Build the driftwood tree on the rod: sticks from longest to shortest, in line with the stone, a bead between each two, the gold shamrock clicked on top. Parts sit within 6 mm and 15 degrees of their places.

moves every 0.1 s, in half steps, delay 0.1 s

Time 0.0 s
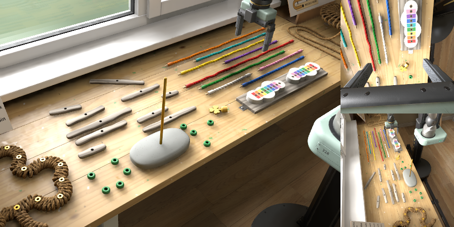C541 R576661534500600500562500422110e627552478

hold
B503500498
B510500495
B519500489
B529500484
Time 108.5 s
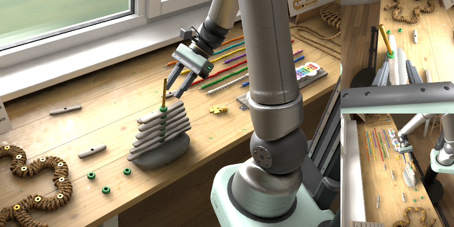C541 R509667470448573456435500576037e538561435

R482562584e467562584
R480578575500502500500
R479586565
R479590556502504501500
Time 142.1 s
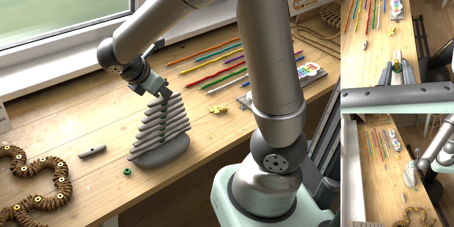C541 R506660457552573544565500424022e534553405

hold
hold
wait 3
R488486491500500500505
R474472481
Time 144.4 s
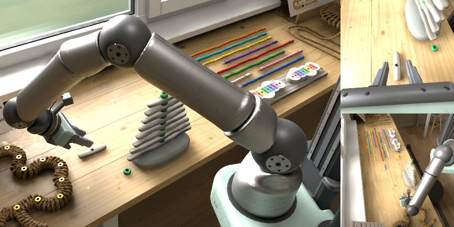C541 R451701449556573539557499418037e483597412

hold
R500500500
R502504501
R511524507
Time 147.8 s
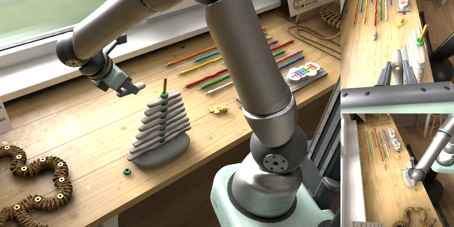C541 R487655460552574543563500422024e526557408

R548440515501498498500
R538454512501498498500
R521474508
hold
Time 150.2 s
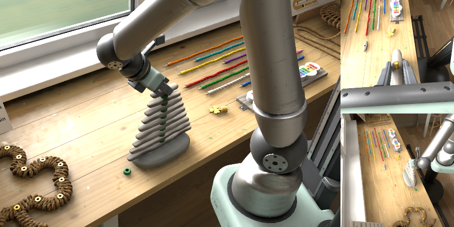C541 R506657457552573544564500423024e535552405

hold
hold
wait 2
R488486491
R475472479
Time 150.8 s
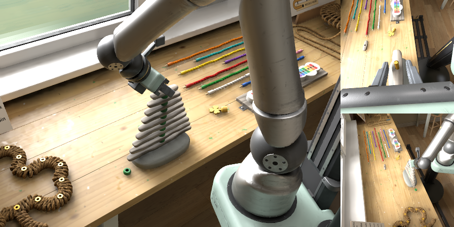C541 R506658457552573544565500424037e535553405

R461474467
R454486461500498500495
R449508458500494500500
R452530456500492500500
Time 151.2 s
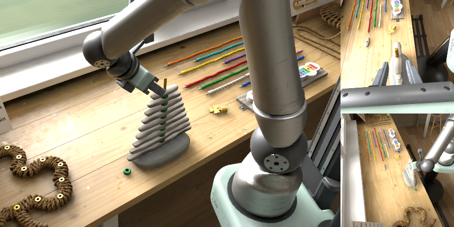C541 R498653451552573545565500424032e534553403

R457556458500490500500
R465576462500488500500
R471590468500488500500
R473596470499486502500e433538503
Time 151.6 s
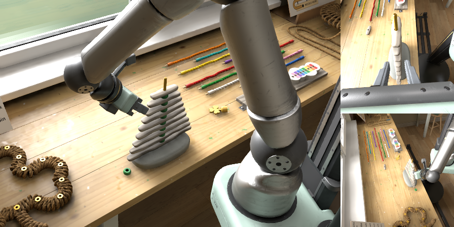C541 R488667441548573549572500430032e519559402

R477598471499484502500
R479598472500484500500
R479592472500482500500
R480584472498482501500
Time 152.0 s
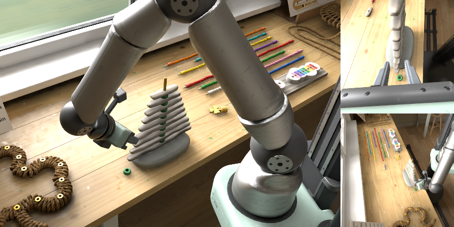C541 R483686435543573554578500438032e507567401

R484570475498486501500
R485556479500488500500
R490532489
R497508495499498502500
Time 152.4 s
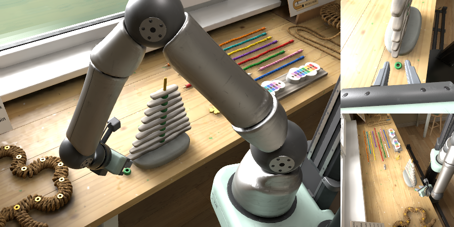C541 R479702430537573558585500447032e496577398

R500498500
hold
R501504502
R508524510
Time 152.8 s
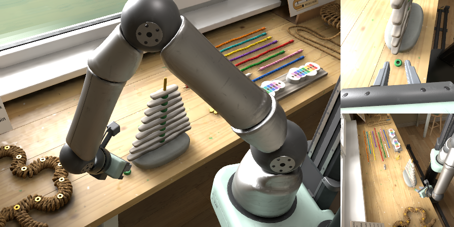C541 R479703429535573558585500448032e495577397

R513544520
R513546520
R512538518
R507524512
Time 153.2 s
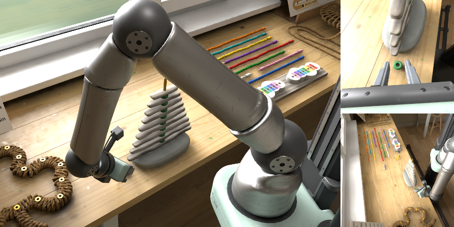C541 R481710433536573558585500448032e491582398

R504514507
R501506502
hold
R500500500
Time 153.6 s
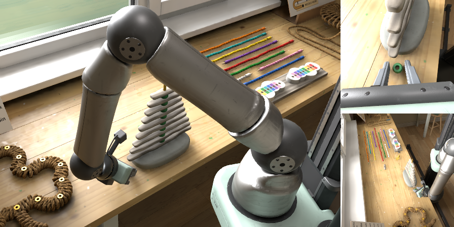C541 R482714434535573558585500448032e489585399

R500500500500500500468
hold
hold
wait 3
R496480491
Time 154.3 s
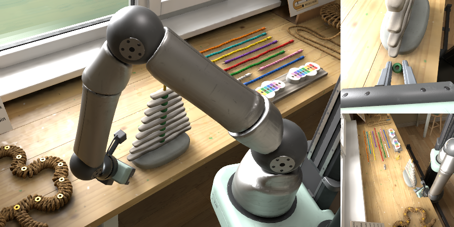C541 R482714434535573558585500448022e489585399

R491460481
R488440476500502500500
R489426479500506500500e544452507
R499412489500510500500
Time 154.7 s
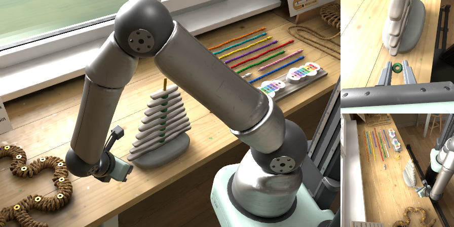C541 R480706431536573558585500448022e494579398

R509400504500512500500
R518398517501514498500
R524398527501514498500
R526400534501516498500
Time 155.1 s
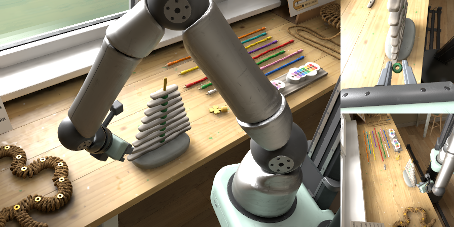C541 R482685431540573555580500440022e508566400

R530400537501516498500
R532404542500516500500
R536408545500516500500
R539412548501514498500
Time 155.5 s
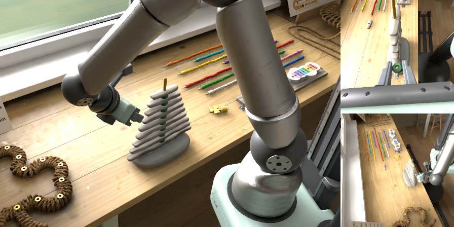C541 R488663439546574549573500431022e525556401

R539420548501512498500
R540436546502510499500
R535452540502508499500
R519474522
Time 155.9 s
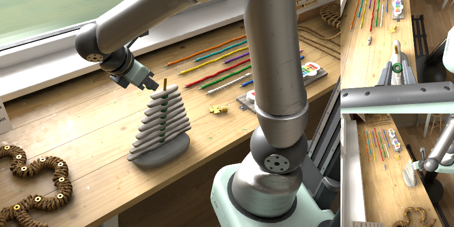C541 R497646449551573545566500425022e538551402

R506492508500502500500
hold
hold
R514502510
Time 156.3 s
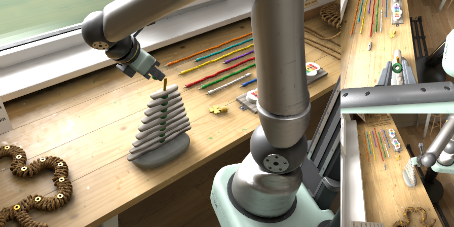C541 R500642452552573544564500423022e541551402

R525504521
R527502522
R521504516
R512506509
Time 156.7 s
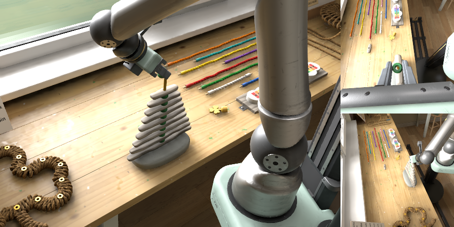C541 R505643456552573544564500423022e544550402

R505508505
R499510502
R500514500
R500524500
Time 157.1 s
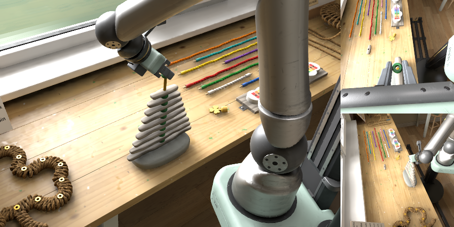C541 R506645457552573544564500423022e543550402

R500532500
R500536500
R500536500
R500526500
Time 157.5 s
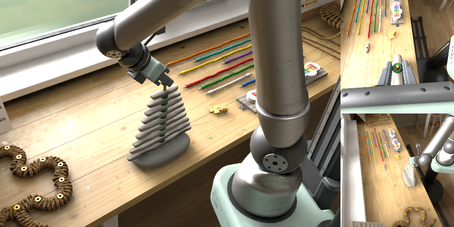C541 R506651457552573544564500423022e539551403

R500514500500500500510
hold
hold
hold
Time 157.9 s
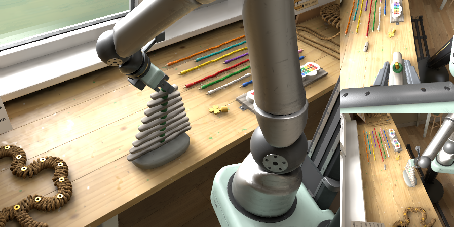C541 R506655457552573544564500423032e537552404

hold
hold
R488486489500500500505
R476472481
R466472481500502500500
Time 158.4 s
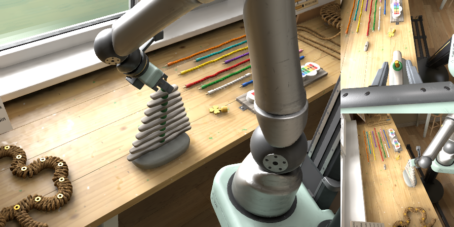C541 R504653456552573544564500424037e537552404

R458480487500506500500
R454490509501508498500
R456500532501508498500
R466514557500506500500
